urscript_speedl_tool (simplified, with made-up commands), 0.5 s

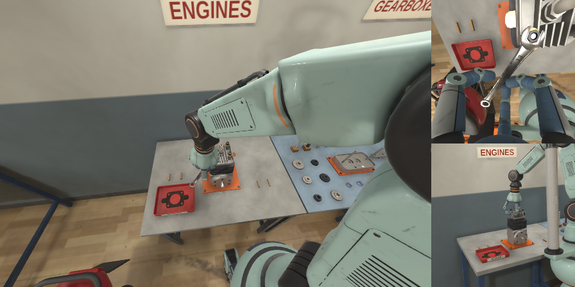R -45 487 276, -7 100 3, 86 8 -50, 15, tips 0 -24 139, 6 10 135, -7 10 135. Base. Head -8 50. Camera 744, 0 76 64, 100 0 0

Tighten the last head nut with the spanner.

speedl(in_tool([0.000, -0.008, 0.001, 0.00, 0.01, 0.10]), a=5)
rq_move(254)
set_thumb([0.000, 0.000, 0.000])
set_index([0.000, 0.000, 0.000])
set_middle([0.000, 0.000, 0.000])
set_base([0.000, 0.000, 0.000])
set_head([0.00, 0.00])
